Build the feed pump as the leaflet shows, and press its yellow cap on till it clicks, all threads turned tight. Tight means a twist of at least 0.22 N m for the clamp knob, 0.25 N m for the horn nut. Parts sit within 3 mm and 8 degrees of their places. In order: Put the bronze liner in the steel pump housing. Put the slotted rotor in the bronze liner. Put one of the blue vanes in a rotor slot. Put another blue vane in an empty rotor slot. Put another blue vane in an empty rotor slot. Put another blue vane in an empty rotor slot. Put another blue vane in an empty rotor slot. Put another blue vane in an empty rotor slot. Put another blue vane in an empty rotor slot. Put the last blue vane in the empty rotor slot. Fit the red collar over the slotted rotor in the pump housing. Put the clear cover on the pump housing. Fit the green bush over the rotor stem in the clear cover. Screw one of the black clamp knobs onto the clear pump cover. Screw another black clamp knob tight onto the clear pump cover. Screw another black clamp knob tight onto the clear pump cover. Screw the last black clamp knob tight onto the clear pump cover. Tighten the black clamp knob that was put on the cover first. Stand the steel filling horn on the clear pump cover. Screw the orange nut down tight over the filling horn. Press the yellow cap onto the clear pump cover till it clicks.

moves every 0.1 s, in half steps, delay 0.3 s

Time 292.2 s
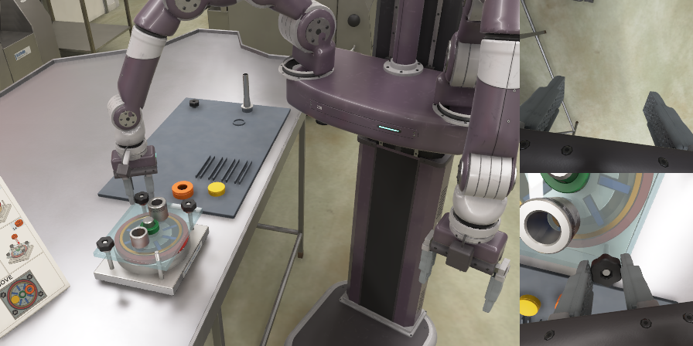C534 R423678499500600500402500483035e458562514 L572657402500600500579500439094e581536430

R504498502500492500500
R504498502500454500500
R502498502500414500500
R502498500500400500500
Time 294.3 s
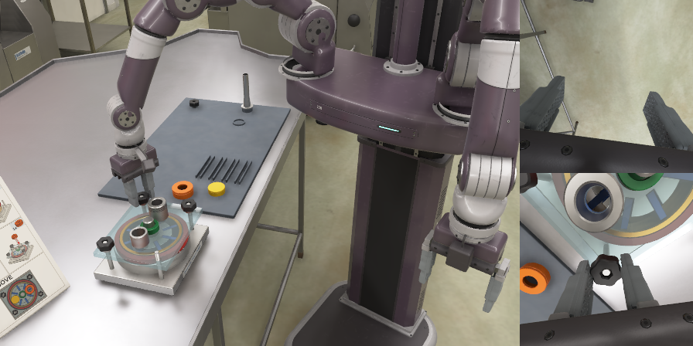C534 R423678499500600500427501432035e458562514 L572657402500600500579500439094e581536430

R500498500500522502500
R502498500500494500500
hold
hold
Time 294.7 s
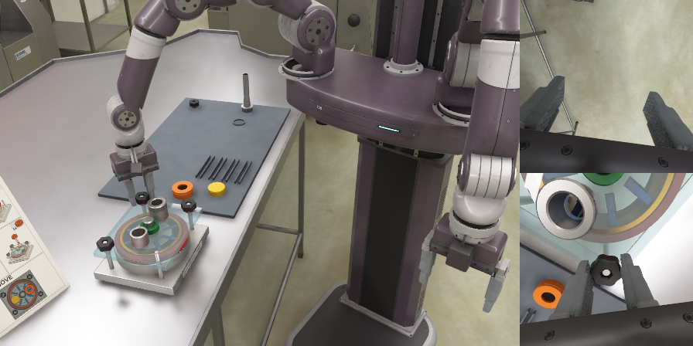C534 R423678499501600501411501455035e458562514 L572657402500600500579500439094e581536430

hold
hold
R502498500500510500500
R502498500498520502500
hold
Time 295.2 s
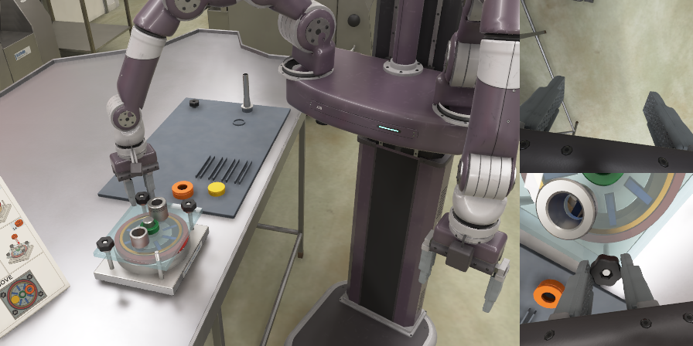C534 R423678499501600501412501453035e458562514 L572657402500600500579500439094e581536430

R502498500500508500500
hold
hold
R502498500500504500510
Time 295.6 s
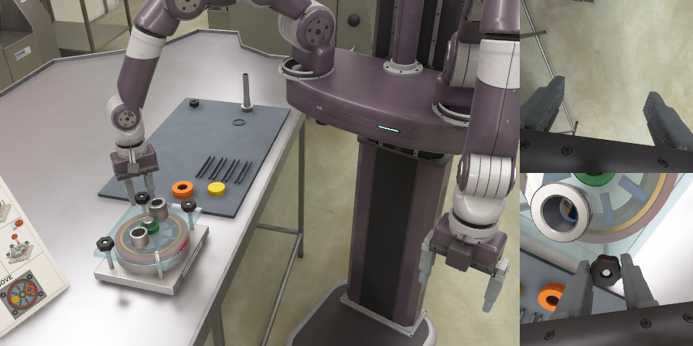C534 R423678499501600500409501460035e458562514 L572657402500600500579500439094e581536430

R502498500500502502508
hold
R502498502500502500500
R502496502
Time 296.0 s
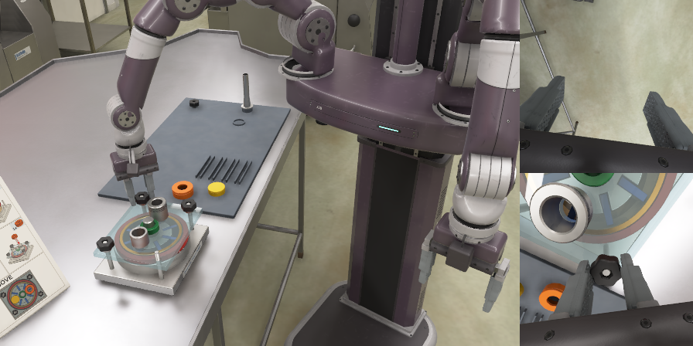C534 R423678499501600500408501461040e458562514 L572657402500600500579500439094e581536430

R502480502
R501464508500500500511
R505464539500498500500
R511476574502498500500
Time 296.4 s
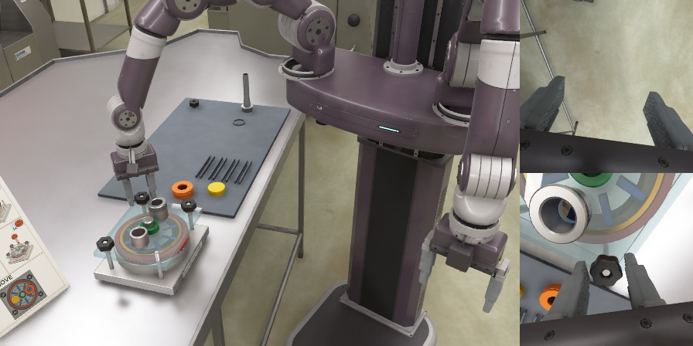C534 R423678499500600500408500462043e458562514 L572657401500600500579500439094e581536430

R512490596502498500500
R512502606504498501500
R514508611504498501500
R512506610504498502500
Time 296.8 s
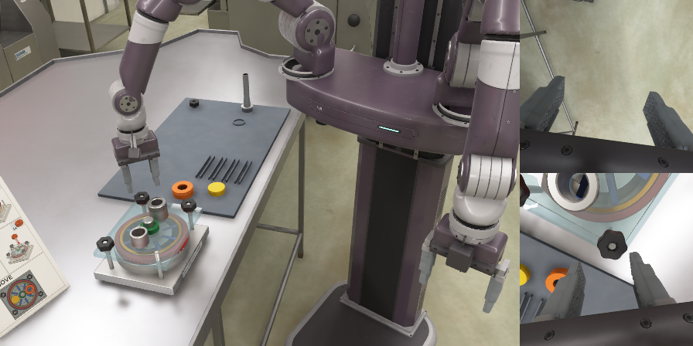C534 R424671507500600501408500461054e460556519 L572657401500600501579500439094e581536430

R512506610506500503500
R514506611
R514508611504502501500
R512508610506502501500
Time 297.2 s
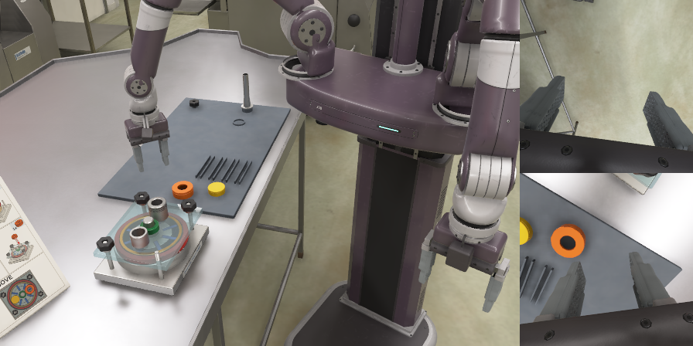C534 R426672530499600502409500459054e459553533 L572657402500600500579500439094e581536430

R514508611506502501500
R514506611506502503500
R512506610
R514506611506500501500
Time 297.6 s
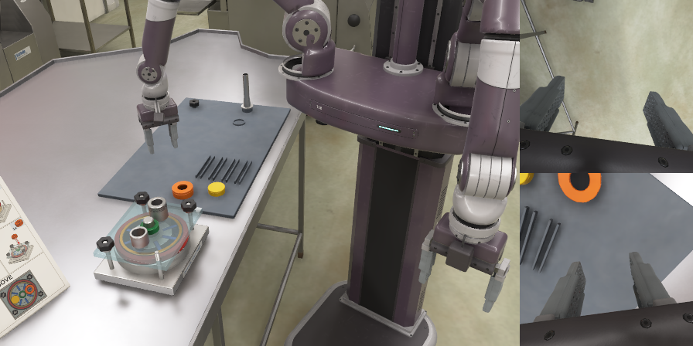C534 R429674554498600505408500461054e459554548 L572657402500600500579500439094e581536430

R514508611506498501500
R512506612
R514506613504498502500
R514506611506496503500
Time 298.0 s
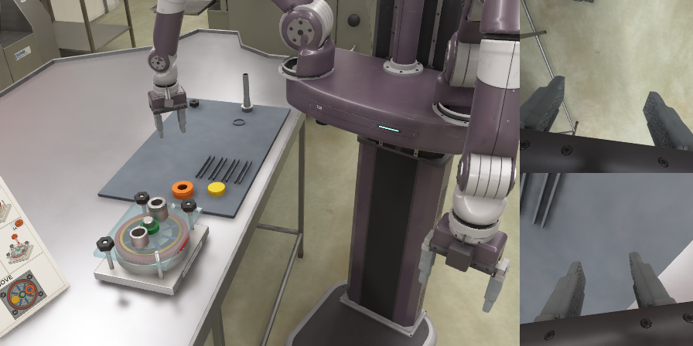C534 R431676577497600507408500461054e462556563 L572657402500600500579500439094e581537430

R514506611506494501500
R512506610506492501500
R512506610506492503500
R514506611506490503500
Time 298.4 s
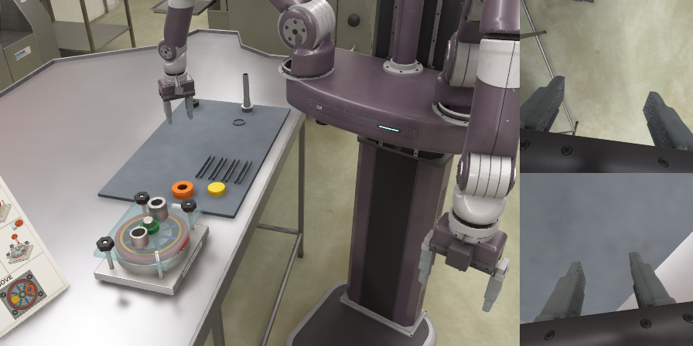C534 R434678601496600509409500459054e465560577 L572657402500600500579500439094e581537430

R514506611506490503500
R512506608506488503500
R512506608504486501500
R513506603504486501500
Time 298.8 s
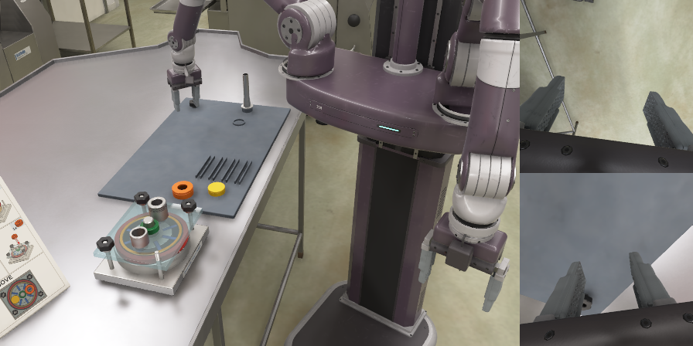C534 R436680625494599511411500454054e470567590 L572657402500600500579500439094e581537430

R511504584506488503500
R508502564504492502500
R504500535
R501500510502498500500
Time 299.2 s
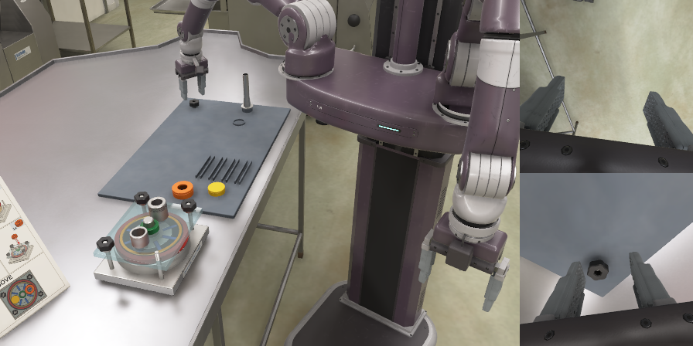C534 R439682648492599512416500445054e475578600 L572657402500600500579500439094e581537430

hold
hold
hold
hold
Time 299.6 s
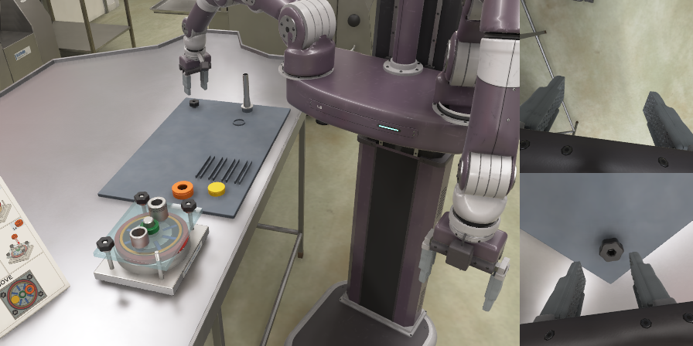C534 R440682657490599513419500442054e477584604 L572657402500600500579500439094e581537430

R494512497500500500495
R488528496500500500494
R490538501
R494540503502500502500
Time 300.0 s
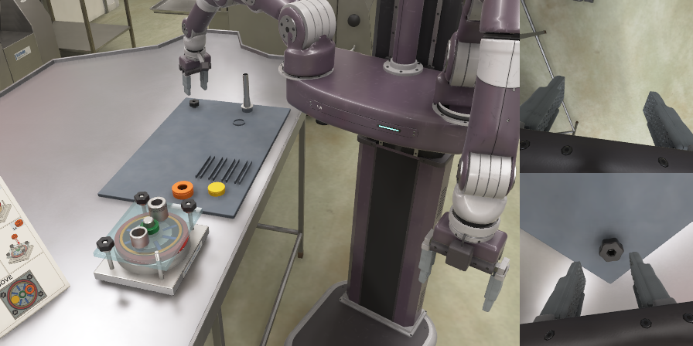C534 R439682657490599513419500442054e477584604 L572657402500600500579500439094e581537430

R496536503
R498528504
R500516502
hold
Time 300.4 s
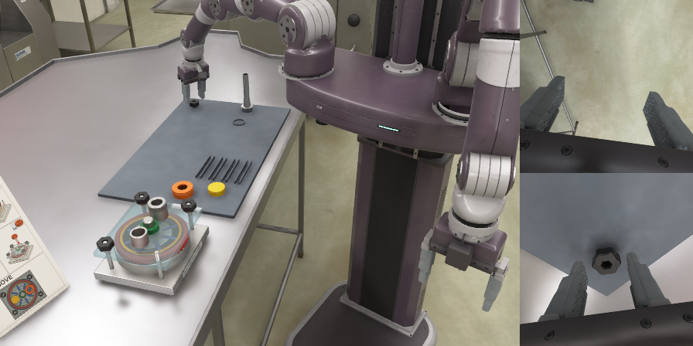C534 R437691657490599513419500442048e476593603 L572657402500600500579500439094e581536430

hold
R502496498500500500460
R502496498500500500460
R500498500500500500466
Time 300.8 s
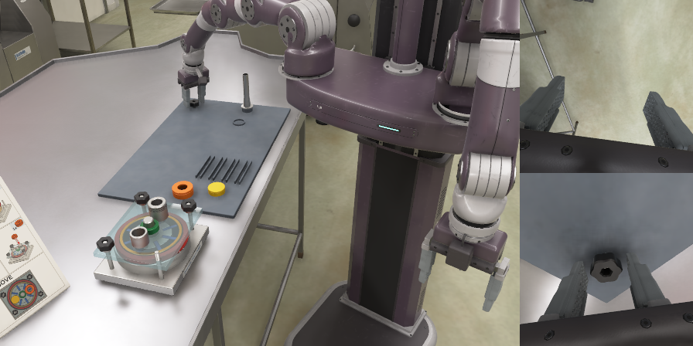C534 R437695657490599514419500442048e476598603 L572657402500600500579500439094e581537430

R500498500
hold
hold
R502478496
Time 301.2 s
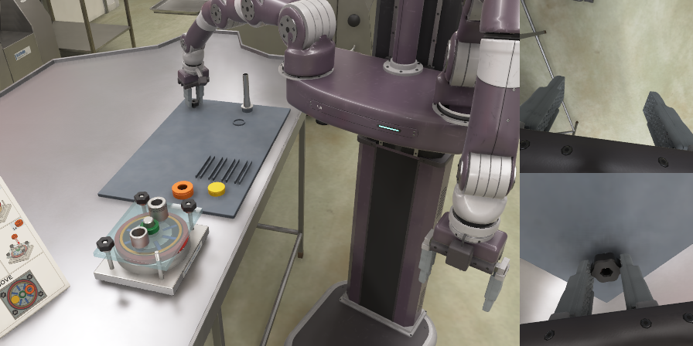C534 R437694658490599514419500442034e476599603 L572657402500600500579500439094e581537430

R502462486
R500460454500494500500
R502468420500490500500
R503472400500486500500
R502476391498484498500
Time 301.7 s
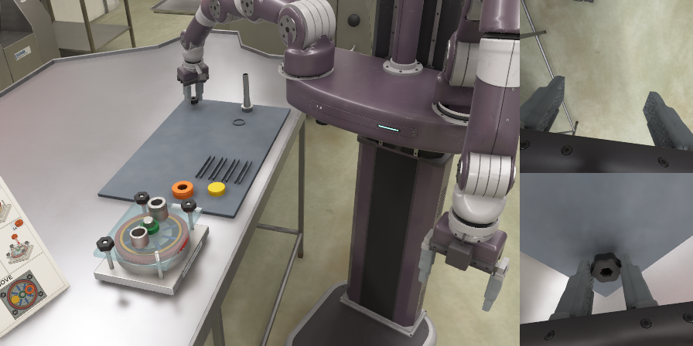C534 R437691656490598514419500442034e476593603 L572657402500600500579500439094e581537430

R500480391498484498500
R502480391498482500500
R502480391498482500500
R502480389498480500500
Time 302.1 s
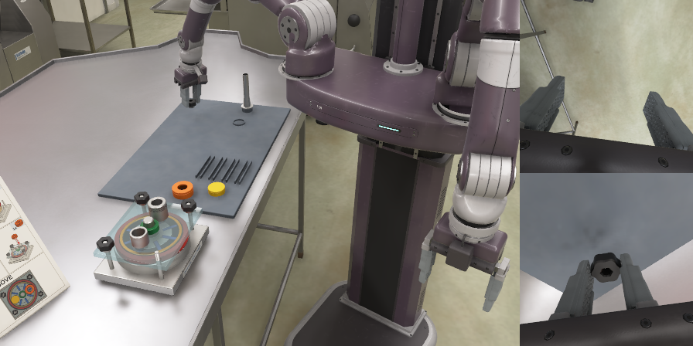C534 R437685637488598514425500434034e473574596 L572657402500600500579500439094e581537430

R502480389498478500500
R500480391498476500500
R498480391498476500500
R494480392498474500500
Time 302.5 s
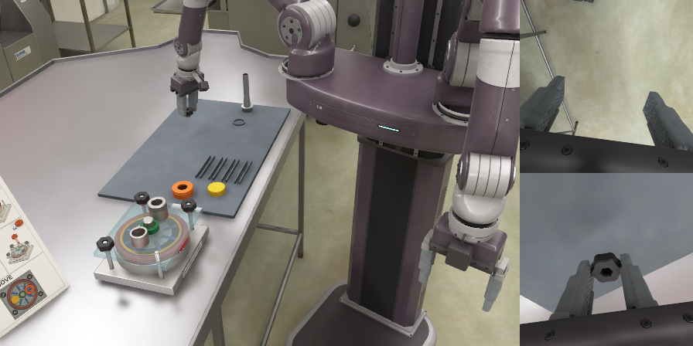C534 R437681613487598512434500425034e470563585 L572657402500600500579500439094e581536430

R488480392498470500500
R482480391498468500500
R478480390498468498500
R472480389500468500500
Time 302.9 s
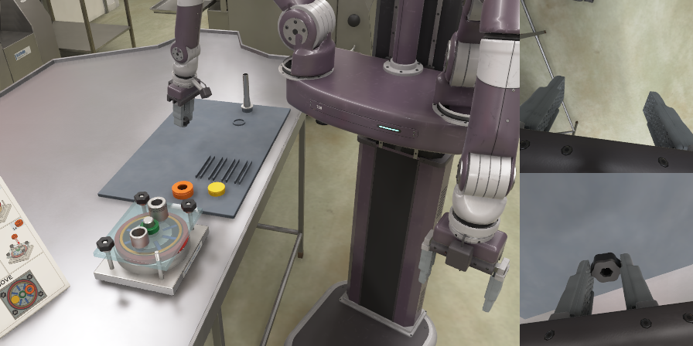C534 R437676590485598509449500414034e467555572 L572657402500600500579500439094e581536430

R474480390500466500500
R480480389500466500500
R486480387498466500500
R493480386498466500500
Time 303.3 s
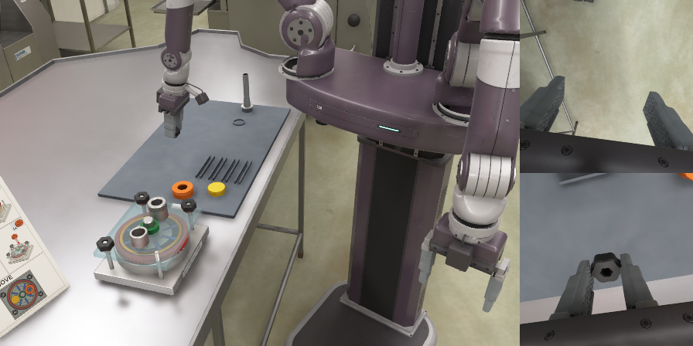C534 R432672567484599505471500404034e464550557 L572657402500600500579500439094e581536430

R498480387498466500500
R502480387500466500500
R506480388500466500500
R514480389498466500500
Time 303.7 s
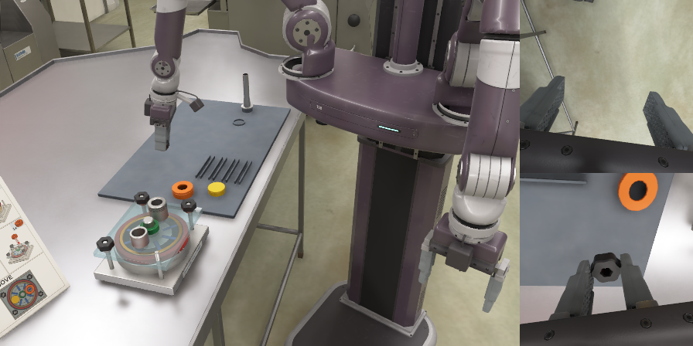C534 R429668544483599501496500400034e464547542 L572657402500600500579500439094e581536430

R520480390498466500500
R524478390498466500500
R526478390498466500500
R526480390498468500500
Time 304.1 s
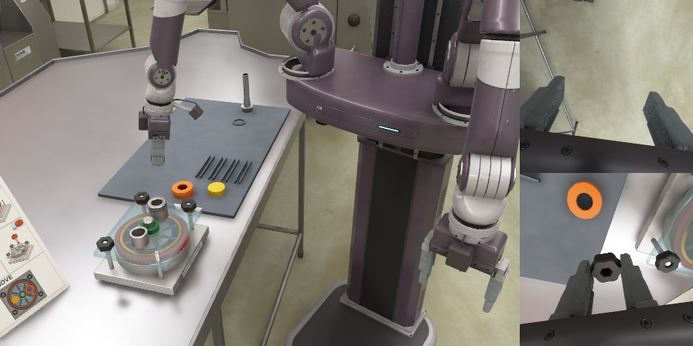C534 R431665520483599497521501402034e467544528 L572657401500600500579500439094e581536430

R522480392498470500500
R516478391498470500500
R512480391498472500500
R506478390498474500500
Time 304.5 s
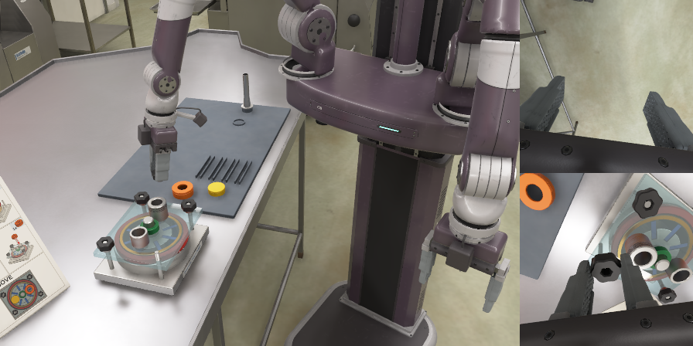C534 R436660497485599493544501410034e473541515 L572657401500600500579500439094e581536430

R504480390498476500500
R504484392498478500500
R503502402498482500500
R501522417498484500500
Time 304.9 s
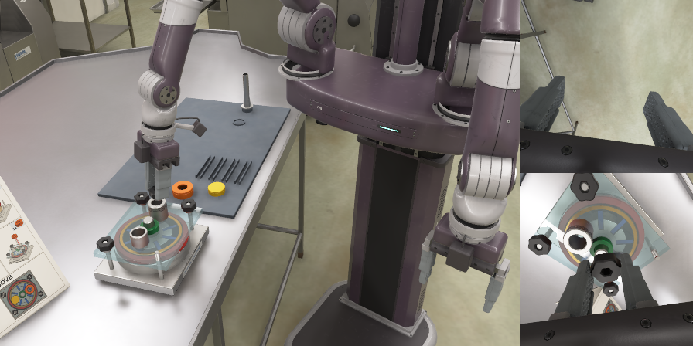C534 R438656474486599490562501421034e477542504 L572657401500600500579500439094e581536430

R500534450498490500500
R501536480
R501522496
hold
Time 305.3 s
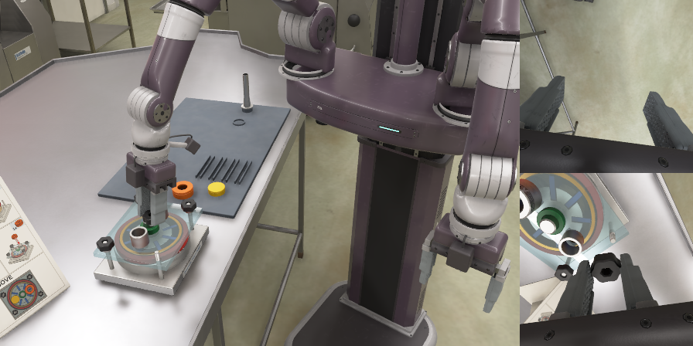C534 R439657453488599488572500431034e478549494 L572657401500600500579500439094e581536430

hold
hold
R499516504
R501534506
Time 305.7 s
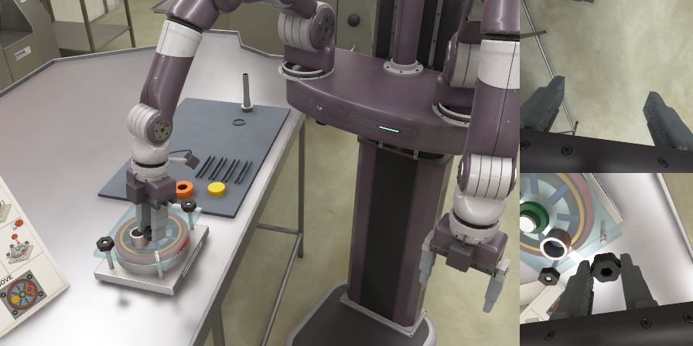C534 R439662450488599487573500432034e477553491 L572657401500600500579500439094e581536430

R501540506
R502534502
R502520502
hold
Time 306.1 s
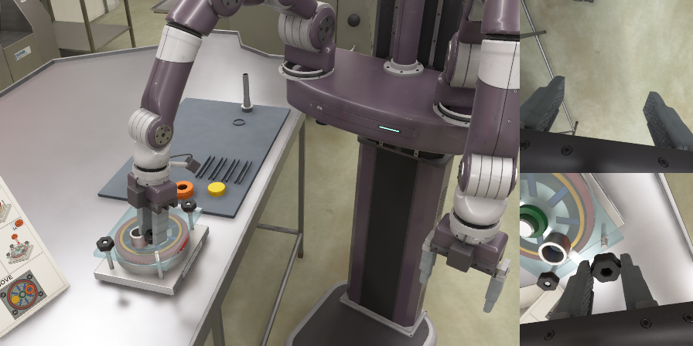C534 R439666450489599488573500432034e476556490 L572657401500600500579500439094e581536430

hold
hold
hold
hold
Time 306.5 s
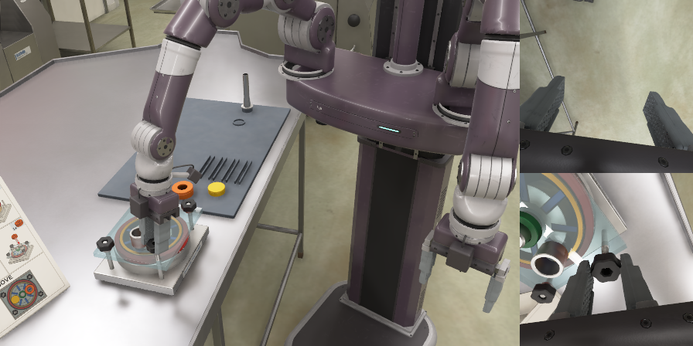C534 R439671450489599487573500432034e475559489 L572657401500600500579500439094e581536430

hold
R500500502
R502504502
R502508502
R500508502
R500508502
R500510502
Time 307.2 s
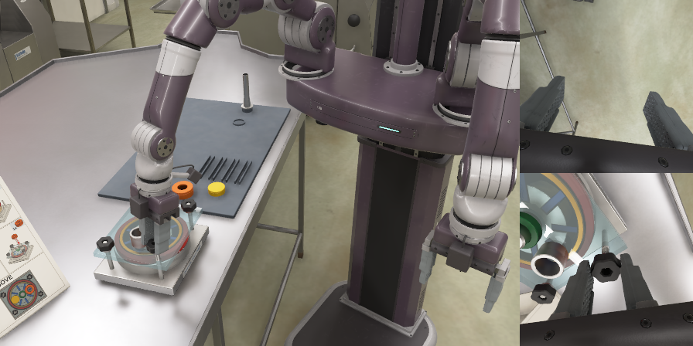C534 R439671451489599488573500432034e475560489 L572657401500600500579500439094e581536430

R502510502
R502508500
R502506500
R500506502
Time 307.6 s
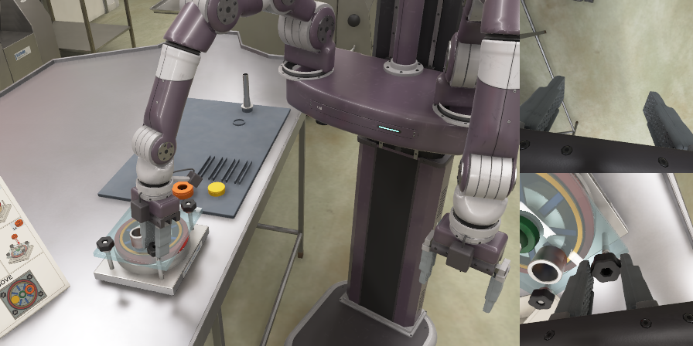C534 R439674451489599488573500432034e474562489 L572657401500600500579500439094e581536430

hold
hold
hold
R502502502500502500512
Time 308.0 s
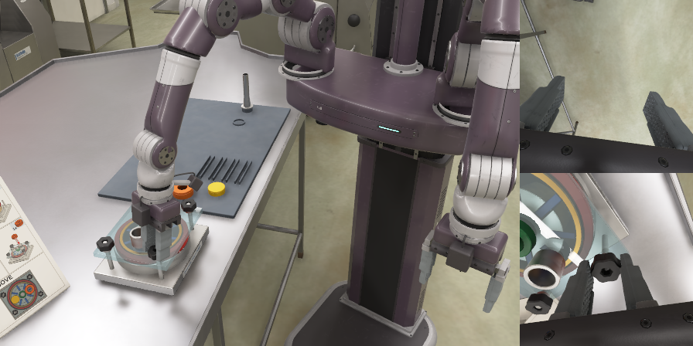C534 R439676451489599487573500432034e474563488 L572657401500600500579500439094e581536430

hold
hold
hold
hold
